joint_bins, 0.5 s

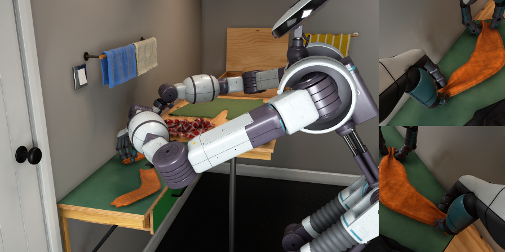R joints 95 53 -70 88 71 -51 6, 851 -293 800, -1 0 -100, 88 47 -1, 22, tips 22 36 153, 30 79 154, 6 78 154. L joints 93 23 -69 88 44 -66 34, 841 -57 801, 0 0 -100, -89 46 0, 15, tips 21 -37 154, 30 -72 154, 5 -73 154. Torso joints 378. Base. Camera 110 1500 1491, 27 -91 -31, -96 -27 -2

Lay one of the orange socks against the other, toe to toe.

128 128 128 128 128 128 128 16 128 133 128 128 124 128 128 123 128 128 128 128 128 128 128 128 0 128 123 128 128 134 127 128 134 128 128 128 128 128
